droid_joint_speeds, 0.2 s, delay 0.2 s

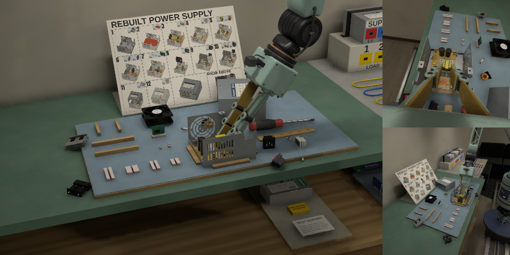R joints 12 34 138 109 32 -165, 664 40 56, 39 43 -82, 73 -68 -1, 29. Torso joints 67. Base. Camera 7 1297 816, 47 -76 -46, -86 -51 -3

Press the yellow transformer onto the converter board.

[0.01, 0.00, 0.00, -0.02, 0.01, 0.02, 0.75, 0.001, 0.000, 0.000, 0.00]
